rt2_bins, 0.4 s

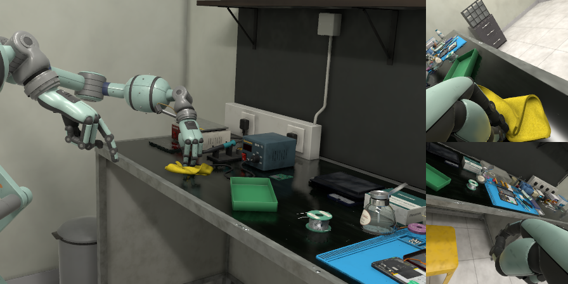R 488 -187 192, 1 0 -100, 100 9 1, 0, tips 33 78 94, 29 109 121, 5 40 64, -10 38 59. L 547 422 17, 1 -3 -100, -55 83 -4, 0, tips 15 -44 124, 24 -48 125, 5 -47 125, -10 -41 58. Camera 911 -1066 460, -18 95 -23, 98 20 4

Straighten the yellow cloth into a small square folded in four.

0 128 128 128 128 128 128 255 128 128 128 128 128 128 128 128 128 128 128 128 128 127 149 128 128 128 255 128 128 128 128 128 128 128 128 128 128 128 127
